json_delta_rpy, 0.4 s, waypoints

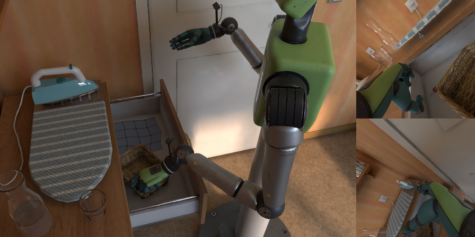R 452 -254 484, 47 87 -13, 81 -49 -31, 96, tips 15 -12 123, 21 106 124, 4 106 125, -13 107 122, -28 104 102. L 469 266 146, 23 20 -95, -80 -51 -31, 33, tips 16 -13 112, 16 -79 111, 6 -43 74, -10 -40 66, -21 -39 59. Camera 171 916 1175, 18 -71 -68, -97 -25 0

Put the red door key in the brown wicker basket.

{"right": {"position": {"x": 0.0, "y": -0.1, "z": -0.2}}, "left": {"position": {"x": 8.4, "y": 7.3, "z": -40.0}, "rotation": {"roll": -5.6, "pitch": 11.0, "yaw": 0.9}, "grip": 0.29, "thumb": {"thumb_x": 0.3, "thumb_y": -4.0, "thumb_z": -4.8}, "index": {"index_x": 0.4, "index_y": 4.7, "index_z": -3.7}, "middle": {"middle_x": 0.0, "middle_y": -1.0, "middle_z": 0.2}, "ring": {"ring_x": 0.0, "ring_y": 0.0, "ring_z": -0.8}, "little": {"little_x": 0.1, "little_y": 1.0, "little_z": 0.2}}}
